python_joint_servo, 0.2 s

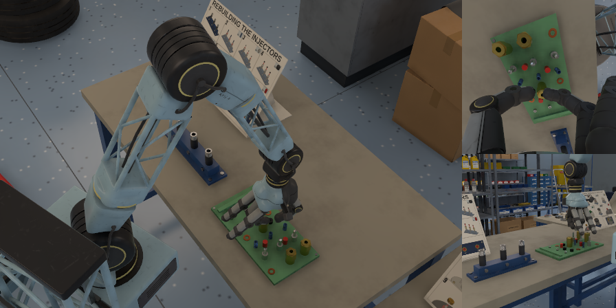R joints 40 21 13 133 -10 28 -159, 454 -215 92, -2 2 -100, -76 65 3, 13, tips 0 -20 158, 30 123 158, 0 17 160, -30 123 158. Torso joints 524. Camera -392 -682 1434, 54 39 -74, 58 -81 0
arm.servo_j([0.704, 0.372, 0.228, 2.330, -0.170, 0.482, -2.772])
arm.gripper.move(0.013)
arm.move_thumb(0.000, -0.020, 0.158)
arm.move_index(0.030, 0.123, 0.158)
arm.move_middle(0.000, 0.017, 0.160)
arm.move_ring(-0.030, 0.123, 0.158)
torso.move(0.524)

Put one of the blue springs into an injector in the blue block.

arm.servo_j([0.702, 0.377, 0.227, 2.330, -0.172, 0.477, -2.770])
arm.move_thumb(0.000, -0.019, 0.158)
arm.move_index(0.030, 0.125, 0.158)
arm.move_ring(-0.030, 0.125, 0.158)
